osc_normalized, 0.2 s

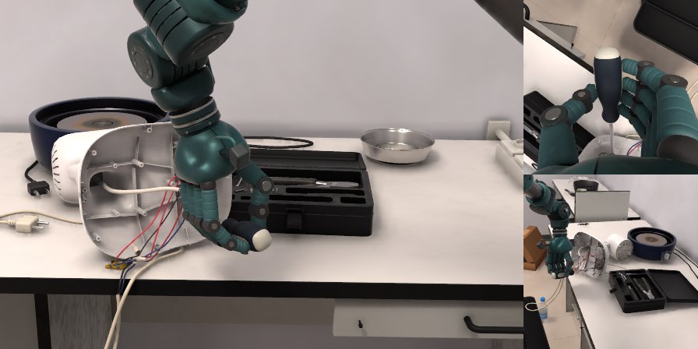R 407 420 96, 0 -37 -93, -49 81 -32, 24, tips 0 -24 145, 35 18 146, 12 19 146, -12 18 146, -35 16 146. Camera -571 403 510, 94 -1 -33, 0 -100 2

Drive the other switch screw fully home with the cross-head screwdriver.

[-0.017, -0.011, -0.002, 0.000, 0.000, 0.000, 0.85, 0.000, 0.000, 0.000, 0.000, 0.000, 0.000, 0.000, 0.000, 0.000, 0.000, 0.000, 0.000, 0.000, 0.000, 0.000]
